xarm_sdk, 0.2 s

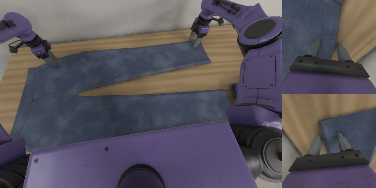R 647 -422 823, 0 0 -100, -100 0 0, 56. L 624 423 823, 0 1 -100, 96 30 0, 56. Base. Head -9 66. Camera 109 -9 1346, 40 -6 -91, -15 -99 0
right.set_servo_cartesian([647.5, -421.7, 822.9, -180.0, -0.1, -90.1])
right.set_gripper_position(506)
left.set_servo_cartesian([623.6, 423.1, 823.1, 179.9, -0.3, 107.2])
left.set_gripper_position(506)
base.move(0.0, 0.0, 0.0)
head.move(-8.6, 65.9)

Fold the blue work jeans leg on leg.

right.set_servo_cartesian([647.6, -421.8, 814.7, -180.0, -0.2, -90.1])
left.set_servo_cartesian([623.3, 423.2, 815.4, 179.9, -0.3, 107.2])
base.move(0.1, 0.0, 0.0)
